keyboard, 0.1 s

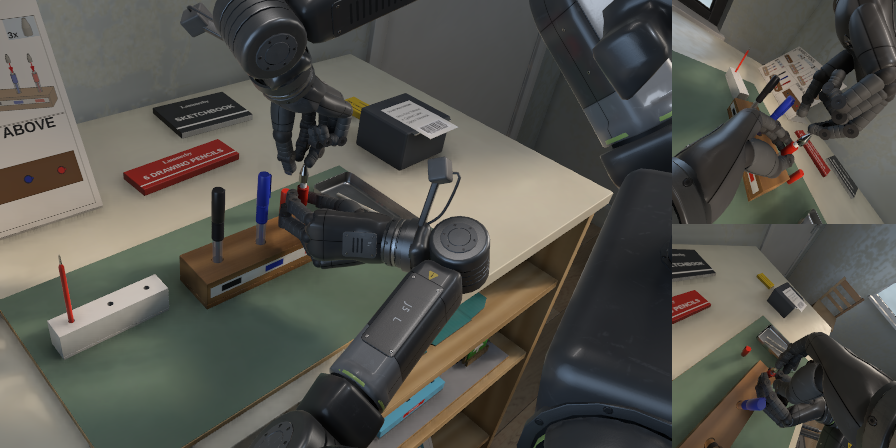R 1 415 680, 0 100 0, 57 0 82, 14, tips 14 32 124, 24 62 125, 6 61 125, -10 40 66, -21 39 59. L 14 483 689, -48 21 85, 87 0 49, 9, tips 14 -35 124, 23 -58 125, 6 -59 125, -11 -43 56, -22 -42 51. Base. Camera 1376, 7 60 80, 99 -12 0

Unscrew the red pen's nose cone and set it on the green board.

R> d3 f1 w4 x1 L> x9
